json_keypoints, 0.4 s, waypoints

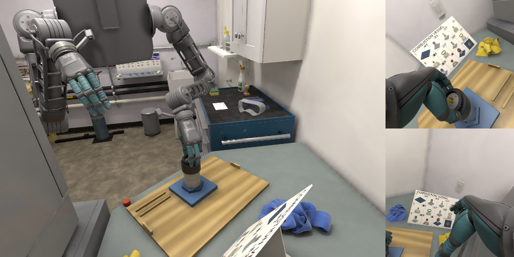R 467 -90 433, 12 31 -94, 99 3 14, 96, tips 15 -12 123, 21 106 124, 4 106 125, -13 107 122. L 425 145 162, 0 0 -100, -100 1 0, 54, tips 16 -8 124, 24 -76 126, 7 -77 125, -10 -40 60. Base. Camera 1035 -87 589, -84 34 -43, 41 91 -7
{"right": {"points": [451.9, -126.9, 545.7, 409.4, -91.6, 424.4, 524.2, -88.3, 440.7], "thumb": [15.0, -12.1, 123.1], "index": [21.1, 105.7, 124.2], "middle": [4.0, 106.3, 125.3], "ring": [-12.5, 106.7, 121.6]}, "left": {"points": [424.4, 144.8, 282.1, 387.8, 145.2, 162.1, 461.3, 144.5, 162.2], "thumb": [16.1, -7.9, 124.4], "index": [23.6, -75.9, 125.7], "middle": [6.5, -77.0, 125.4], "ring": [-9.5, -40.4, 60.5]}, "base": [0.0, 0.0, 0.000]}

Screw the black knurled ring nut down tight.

{"right": {"points": [451.6, -127.1, 546.0, 409.2, -91.8, 424.6, 524.0, -88.6, 440.8], "thumb": [14.9, -12.0, 123.1], "index": [21.1, 105.6, 124.3], "ring": [-12.6, 106.7, 121.6]}, "left": {"points": [422.3, 143.9, 281.0, 403.3, 165.7, 160.8, 440.2, 119.9, 161.1], "thumb": [15.6, -23.2, 123.4], "index": [22.9, -68.0, 124.7], "middle": [6.4, -67.3, 123.4], "ring": [-9.5, -41.4, 56.6]}}
